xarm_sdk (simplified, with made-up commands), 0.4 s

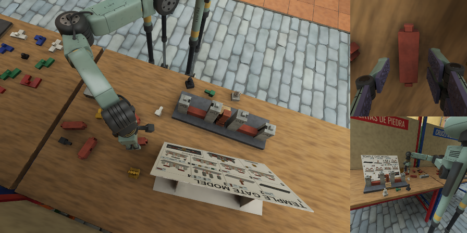R 767 96 60, 0 0 -100, 90 43 0, 50. Base. Camera 891 274 761, -36 -8 -93, -34 94 5
arm.set_servo_cartesian([766.8, 96.3, 59.7, -179.8, -0.1, 115.3])
arm.set_gripper_position(351)
base.move(0.0, 0.0, 0.0)

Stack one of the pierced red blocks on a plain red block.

arm.set_servo_cartesian([766.9, 96.5, 37.1, -179.8, -0.1, 115.3])
base.move(-0.2, 0.1, 0.0)
